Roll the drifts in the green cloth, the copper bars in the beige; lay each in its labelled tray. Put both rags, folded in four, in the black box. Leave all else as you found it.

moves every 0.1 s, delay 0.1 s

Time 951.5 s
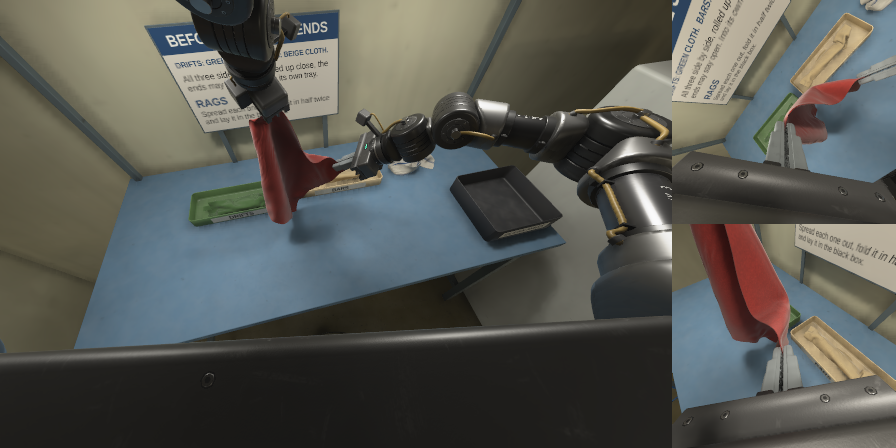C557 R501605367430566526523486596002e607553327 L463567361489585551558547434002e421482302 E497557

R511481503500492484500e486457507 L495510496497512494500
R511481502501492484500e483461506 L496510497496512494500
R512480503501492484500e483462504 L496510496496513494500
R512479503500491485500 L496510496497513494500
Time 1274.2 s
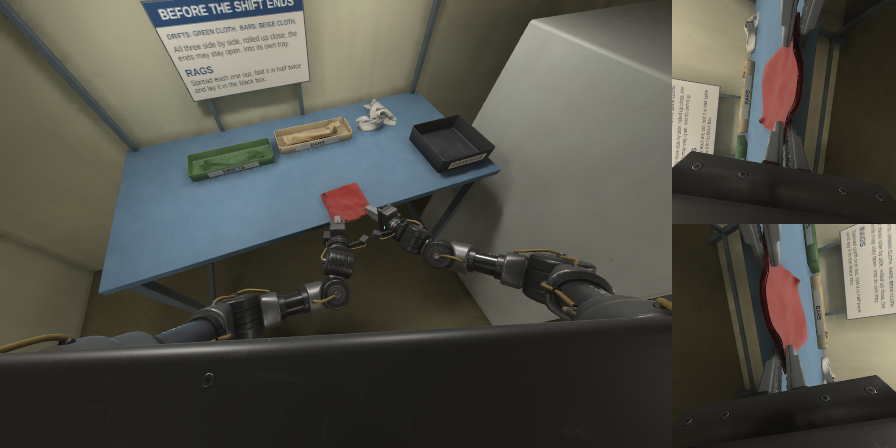C557 R527661374446537576482407533007e615612291 L500662363499539592505592461004e444634275 E497557

R498481503491500501500 L497481504494497493500
R497480504491500501500 L498480504494497494500
R497481503490500501500 L497480504493498494500
R494478503490502500500 L493478506492501495500
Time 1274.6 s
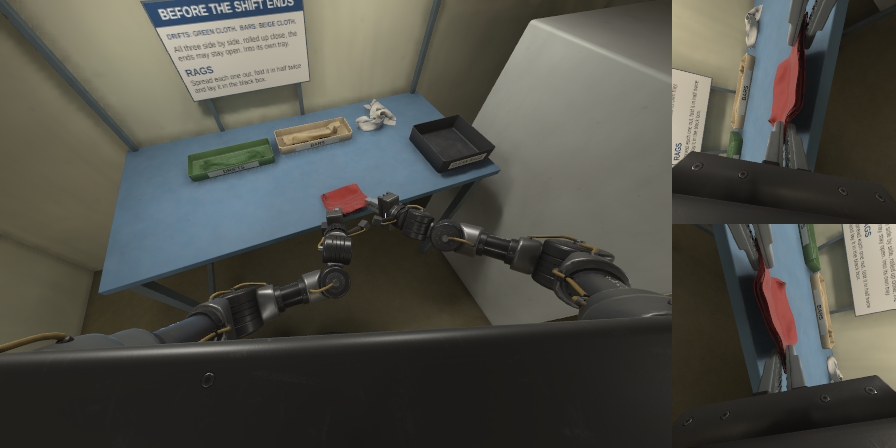C557 R526653375446546570483412545007e618605296 L499653365500548588515587453004e443633278 E497557

R490475503491505499500 L488476508492504497500e481493516
R486474503491506498500 L486474509492505498500
R486474503491506497500 L486474510492506498500
R488474503491505497500e487479527 L487475509491506497500
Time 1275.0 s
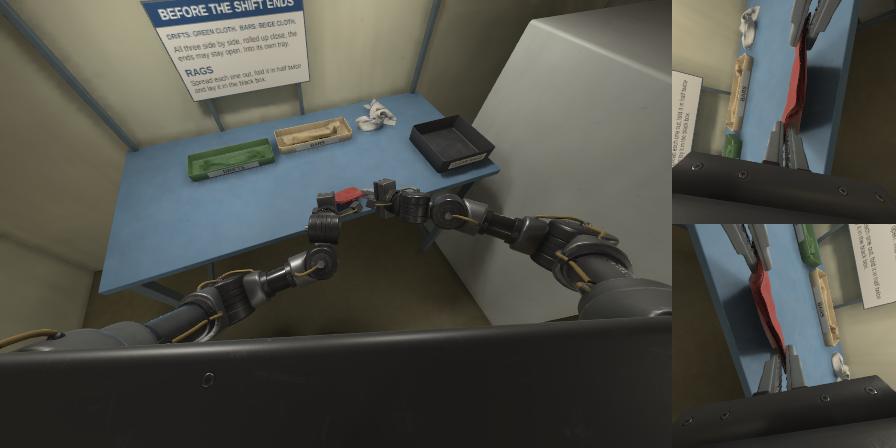C557 R522642376452557567485420558007e616599304 L494642368508558581515580442004e436630284 E497557

R489473503491505498500e484477529 L487474509491506497500
R488474502491506498500e480477529 L487474508492506498500
R488475501492506498500 L487474508492506498500
R490472500493505498500 L488473505493505498500
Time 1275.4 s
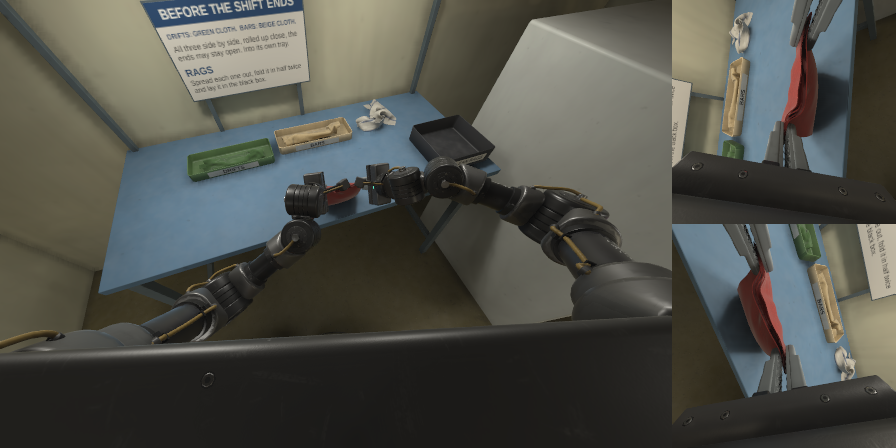C557 R517631377459566564489427568007e608590316 L489631372517567572511571431004e438631283 E497557

R492473497494504498500 L489473502495504499500
R492472496495504499500 L490471502496504500500
R491471496495504499500 L491470501496504500500
R491471496495504499500e480461522 L491471501496504500500e504488520
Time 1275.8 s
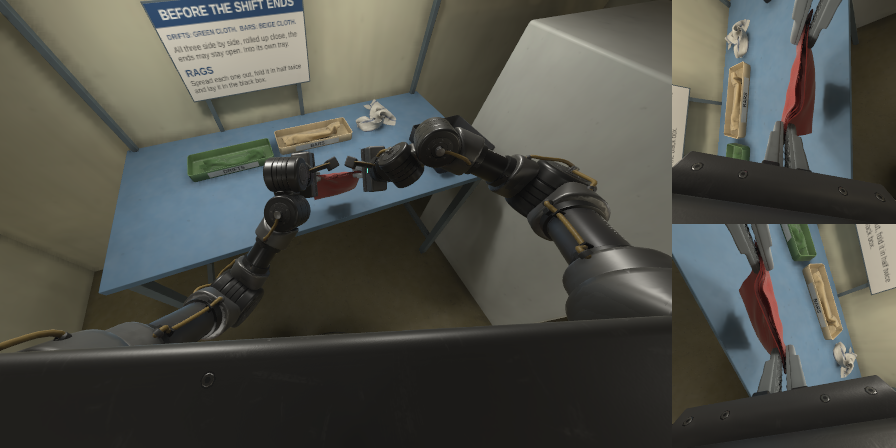C557 R513618376464571561492433573007e599579325 L484619373522572566508566425004e442628287 E497557

R491472496496504500500e483450521 L491472501496504500500e503486521
R492472496496505500500e484447517 L491472501496504500500
R492473496495504499500e484449514 L491473500496503500500
R495483497e488468507 L495483500497502500500
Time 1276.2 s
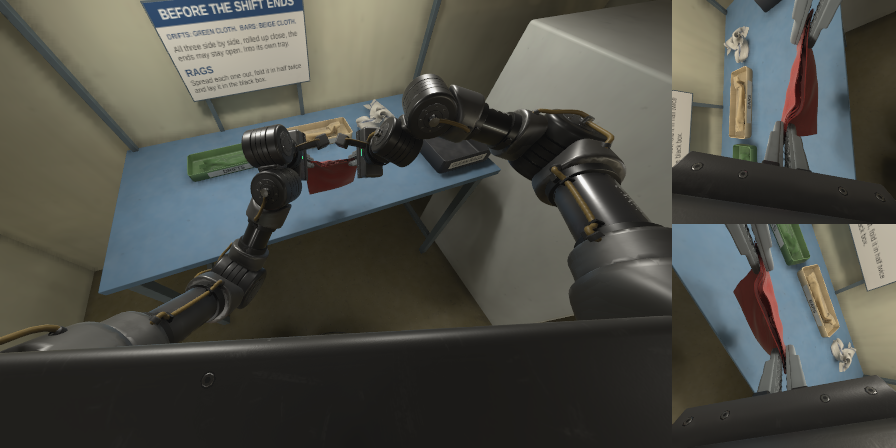C557 R510606375468574559496437578007e592558332 L480607373526575561503562422004e444622295 E497557

R498495498499501500500e496488502
R501501500
hold
hold
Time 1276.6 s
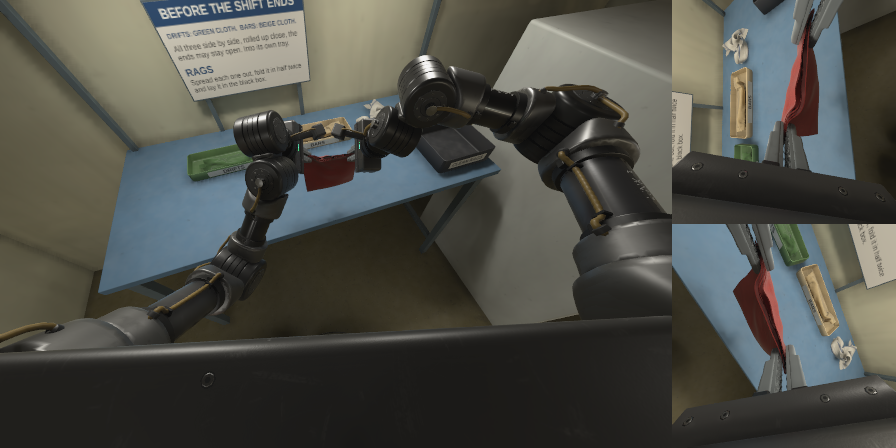C557 R509604374469575558497438578007e591555333 L480605373526576560503561421004e444620297 E497557

R499500499
L498500499
L498500500
hold
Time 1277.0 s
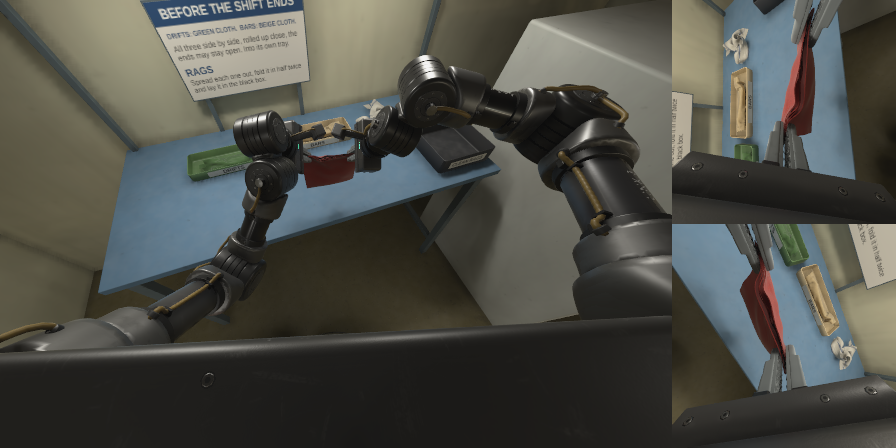C557 R509604374469575558497438578007e591555333 L480605373526576560503561421004e444620297 E497557

hold
hold
hold
hold
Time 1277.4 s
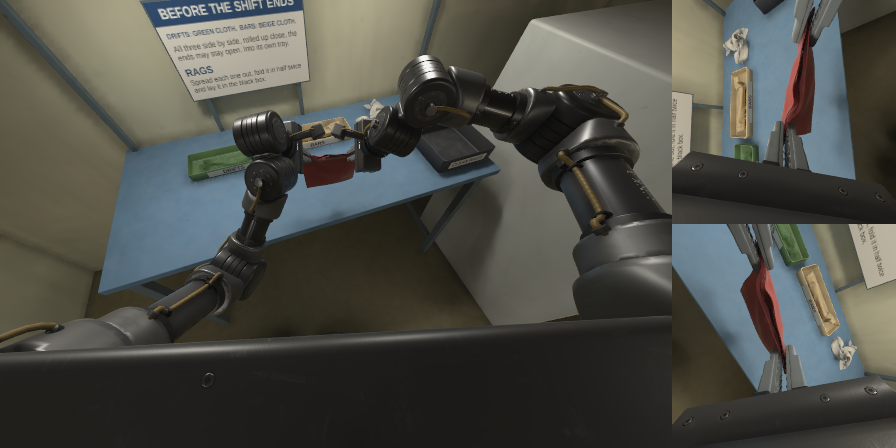C557 R509604374469575558497438578007e591555333 L480605373526576560503561421004e444620297 E497557

hold
hold
hold
hold
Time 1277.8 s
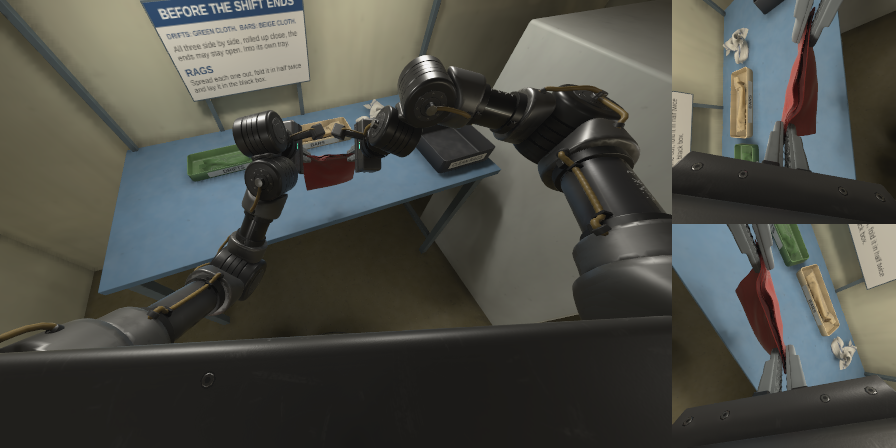C557 R509604374469575558497438578007e591555333 L480605373526576560503561421004e444620297 E497557

hold
hold
hold
hold
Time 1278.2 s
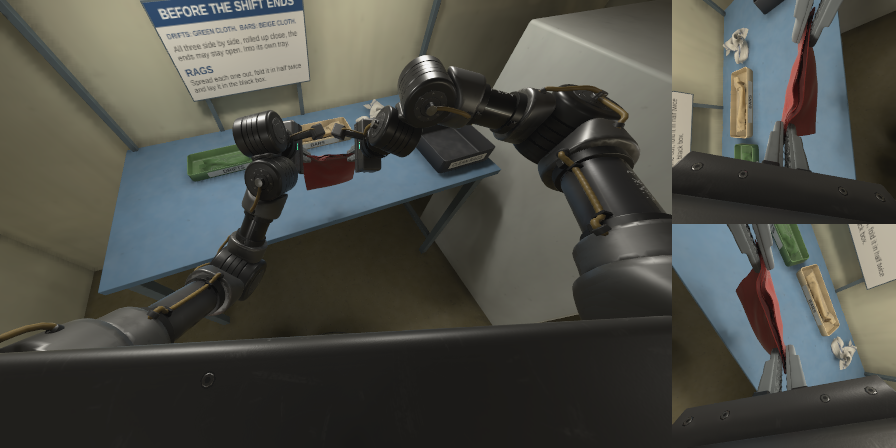C557 R509604374469575558497438578007e591555333 L480605373526576560503561421004e444620297 E497557

hold
hold
hold
hold
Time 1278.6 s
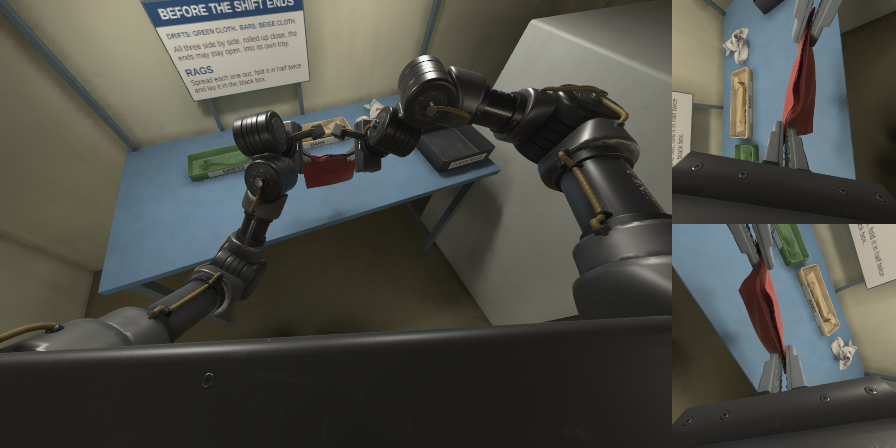C557 R509604374469575558497438578007e591555333 L480605373526576560503561421004e444620297 E497557

hold
hold
hold
hold
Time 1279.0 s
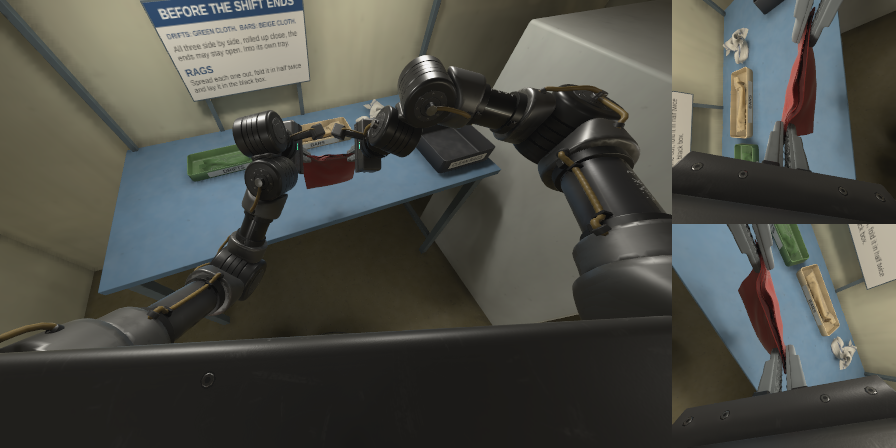C557 R509604374469575558497438578007e591555333 L480605373526576560503561421004e444620297 E497557

hold
hold
hold
hold
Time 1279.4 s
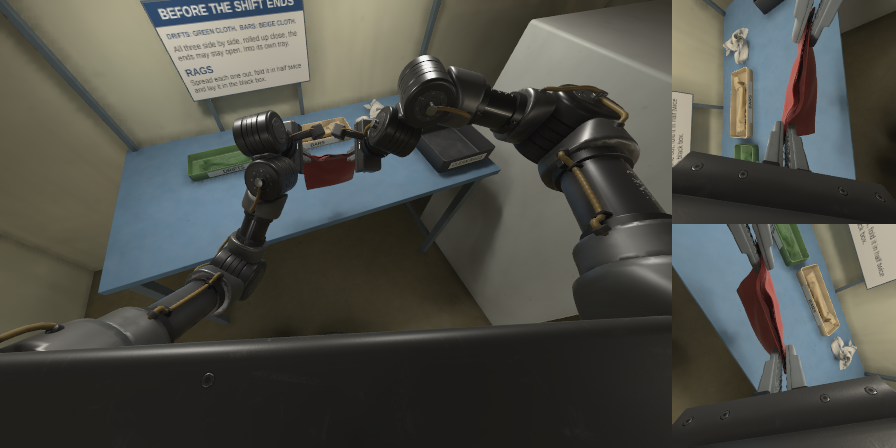C557 R509604374469575558497438578007e591555333 L480605373526576560503561421004e444620297 E497557

hold
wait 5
Le497499501
Le489495506
Le482491512
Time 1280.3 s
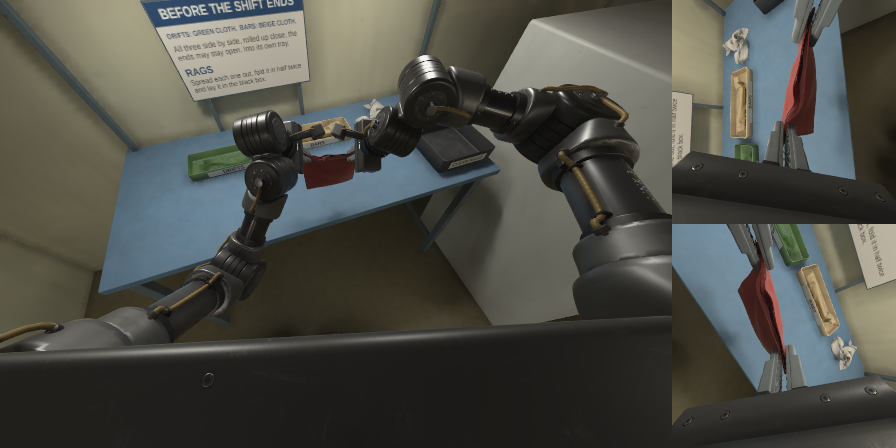C557 R509604374469575558497438578007e591555333 L480605373526576560503561421004e442620298 E497557

Le480488515
Le481486515
Le481484516
Le482483516
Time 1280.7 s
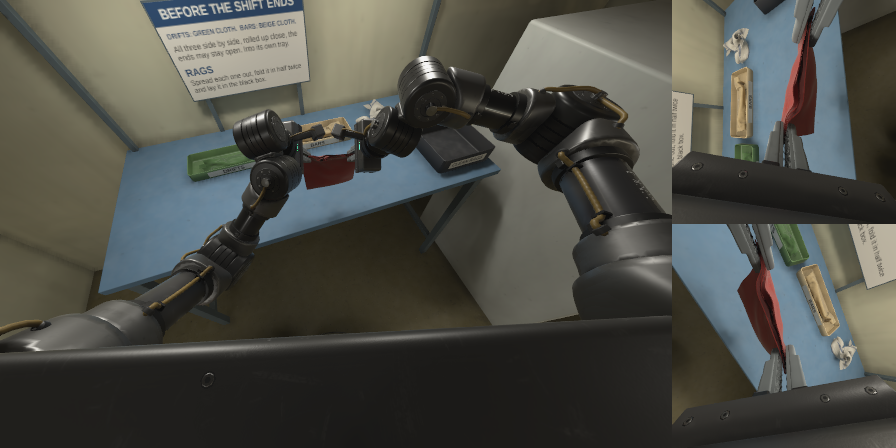C557 R509605374469575558497438578007e591555333 L480605373526576560503561421004e434614304 E497557

Le482481517
Le483479517
Le486480515
hold
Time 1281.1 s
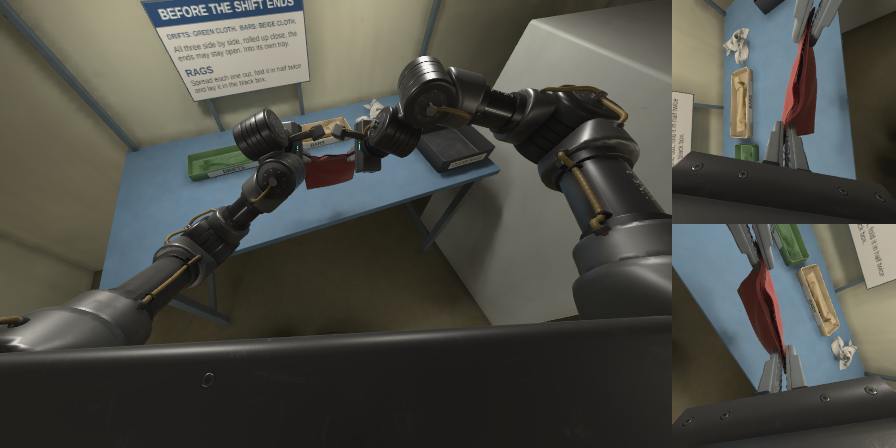C557 R509605374469575558497438578007e591555333 L480605373526576560503562421004e427606311 E497557

hold
hold
hold
hold
L500501500
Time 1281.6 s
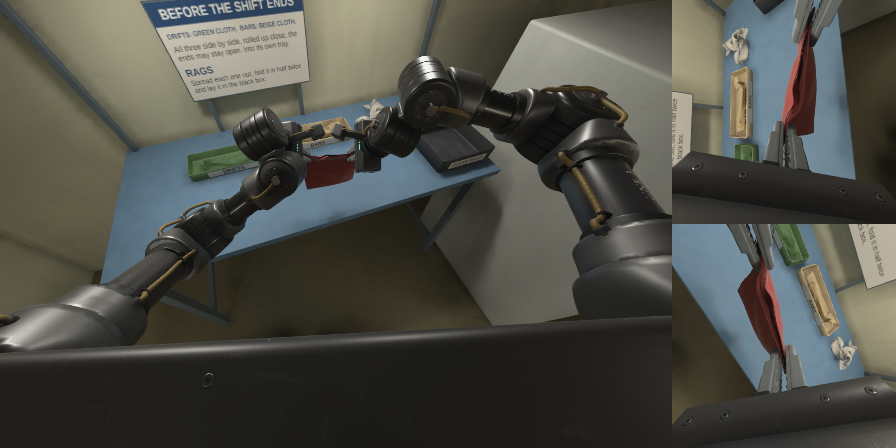C557 R509605374469575558497438578007e591555333 L480605373526576560503561421004e426605311 E497557

hold
B505500500
B518500500
B534500499
B544500499
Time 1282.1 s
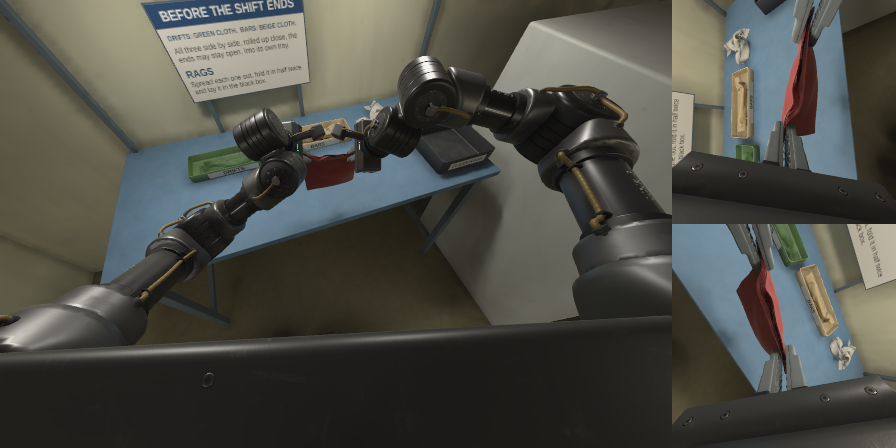C557 R509604375469575559497437578007e591555338 L480604374526575560503562421004e426606316 E497557

B547500499
B543500500
B531500500
B514500499
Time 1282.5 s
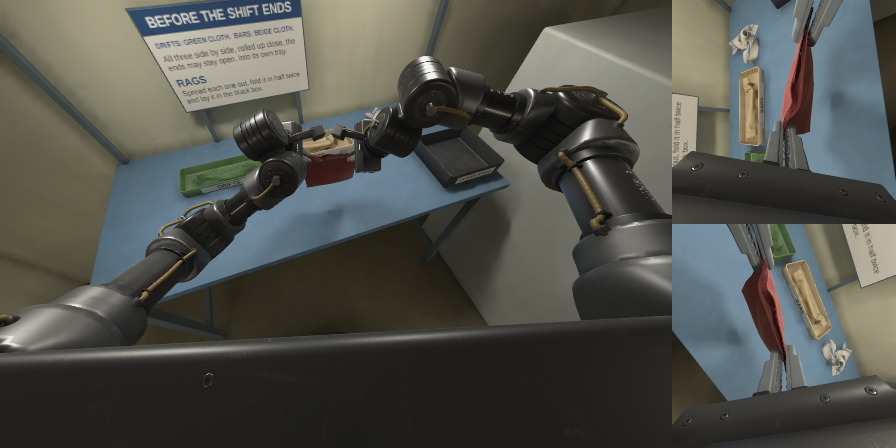C558 R509605374469575558497438579007e591555332 L480606373526576559503561420004e427605310 E497557

B506500495
B508500487
B516500476
R502503505 L502503504 B524499465
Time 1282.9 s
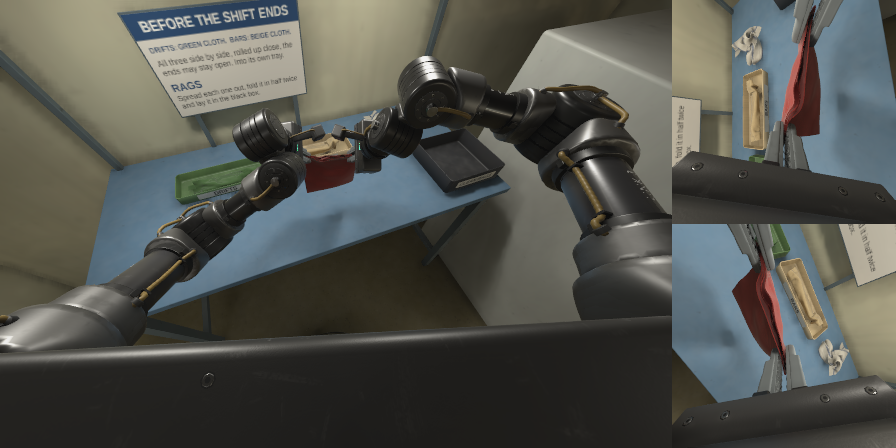C557 R509603375469575559497437578007e593555336 L480604374526575560503562422004e428606316 E497557

B531499455
R503506507 L502505508499501500500 B537498448
R502500499 B543498440
R502497495 B547497433
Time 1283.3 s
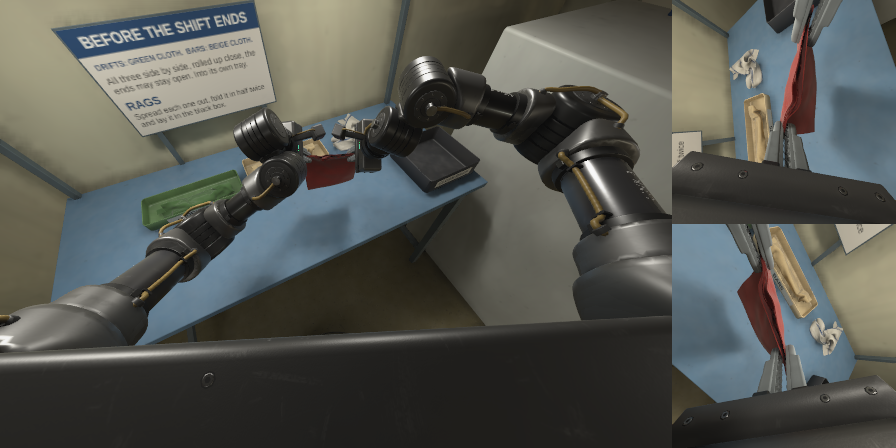C557 R510605374469575558497438578007e595555332 L480606373527576559503561421004e430606314 E497557

L502499498 B550497428
B553496425
L501502503 B555496423
B556496421
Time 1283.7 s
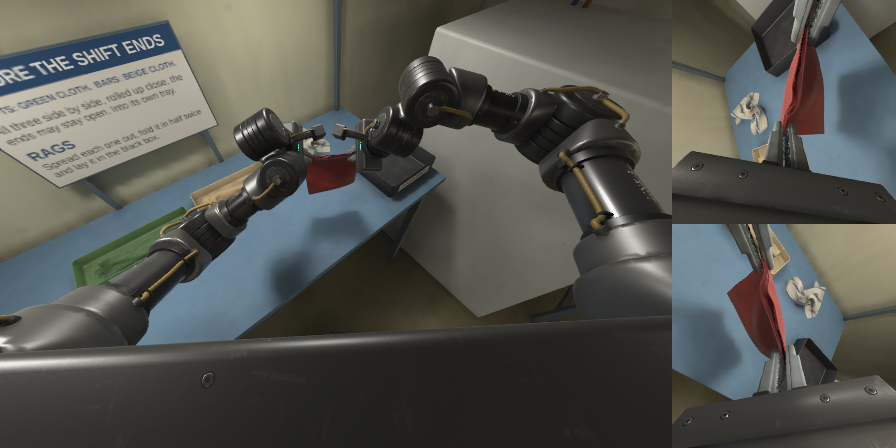C557 R510605374469575558497438578007e595555333 L480605373527576559503561421004e430606316 E497557

B556496422
R502499498 B554496424
B552496426
B549496430
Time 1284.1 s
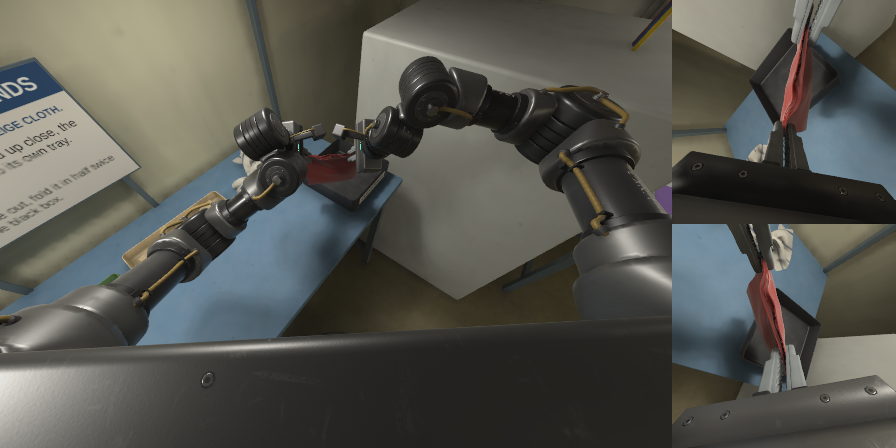C557 R510605374469575558497438578007e595555333 L480605373527576559503561421004e430606316 E497557

B545497438
B540497446
B534498454
L499499497 B527498463
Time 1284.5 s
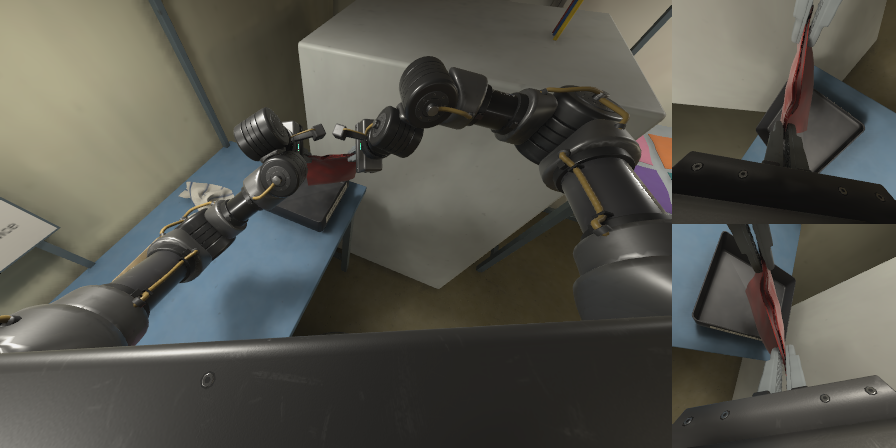C557 R510605374469575558497438578007e593555332 L480605373527576559502561421004e429606313 E497557

R499499497 B520499472
R498499498 L498499497 B513499481
R498499498 L498499498 B506499491
R498499498 L498499498
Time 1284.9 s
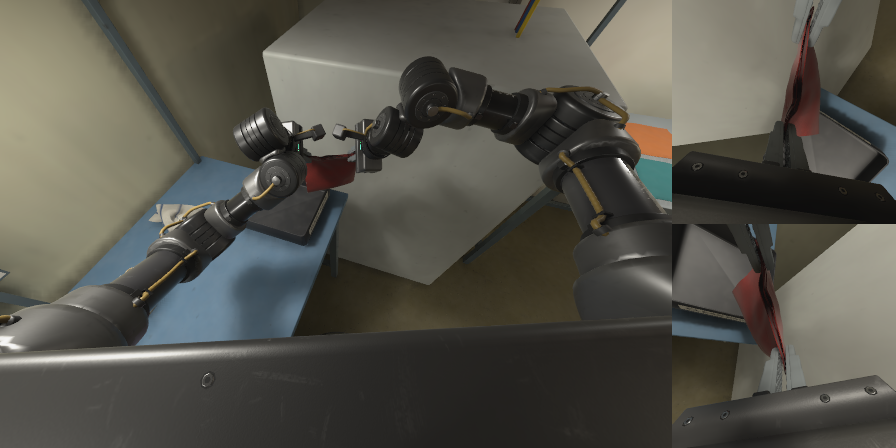C557 R509605374469575558497438578007e591555332 L480605373527576559502561421004e427606310 E497557

L498499498
hold
hold
hold
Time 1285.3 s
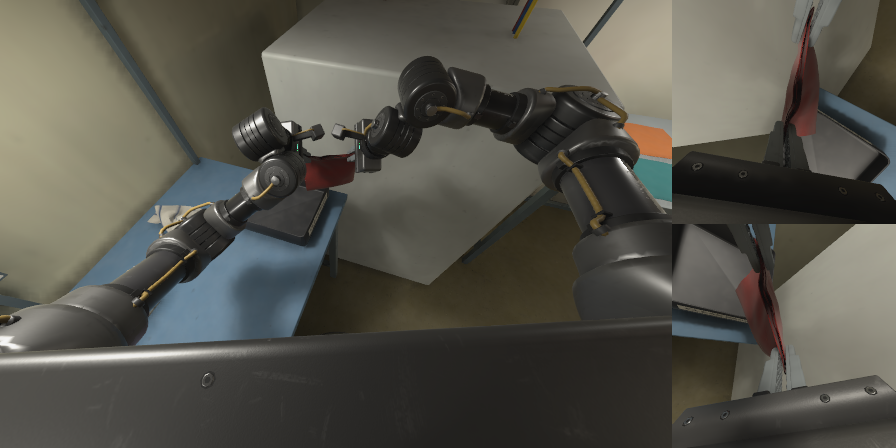C557 R509604374469575558497438578007e592555333 L480605373527576560503561421004e427606311 E497557

hold
hold
hold
B500500500
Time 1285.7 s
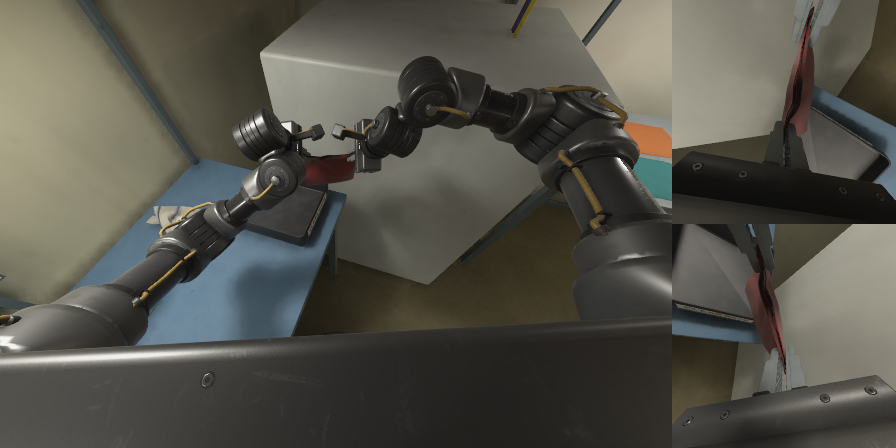C557 R509605374469575558497438578007e591555333 L480605373527576559503561421004e427606311 E497557

hold
hold
hold
hold
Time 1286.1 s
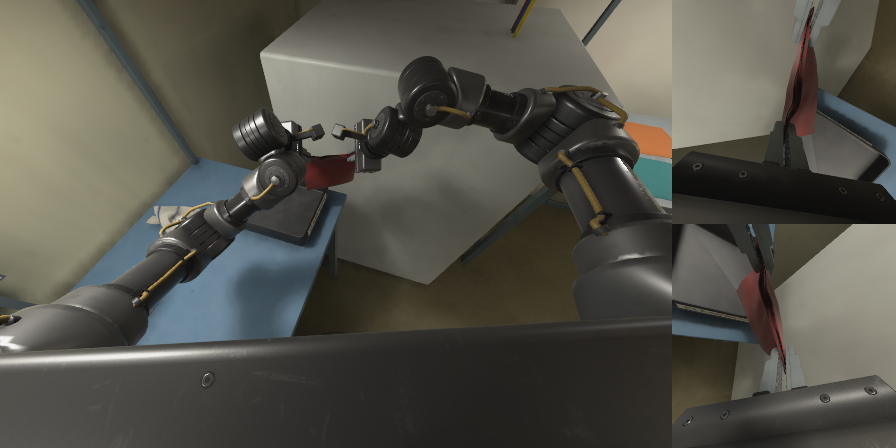C557 R509605374469575558497438578007e591555333 L480605373527576559503561421004e427606311 E497557

hold
hold
hold
hold
